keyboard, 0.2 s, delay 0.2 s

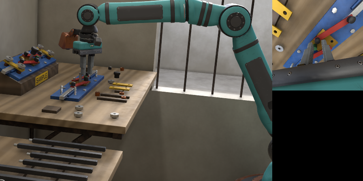R -170 379 1756, 0 100 0, -71 0 -70, 23. Camera 447, 2 24 97, 100 -7 0

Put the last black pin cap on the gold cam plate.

> d7 r7 w41 q3
